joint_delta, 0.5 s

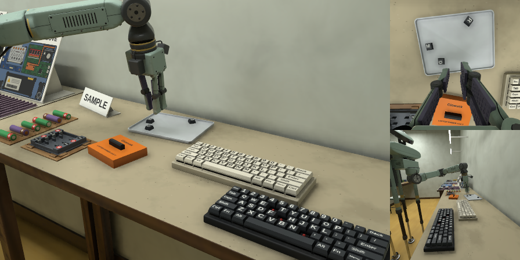R joints -67 99 81 100 86 90 -50, 750 147 89, 16 2 -99, 27 -96 2, 21. Torso joints 604. Base. Camera 190 -694 436, 59 71 -39, 77 -64 -1

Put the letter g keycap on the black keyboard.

R531465548387491540588500 T501 B500500500
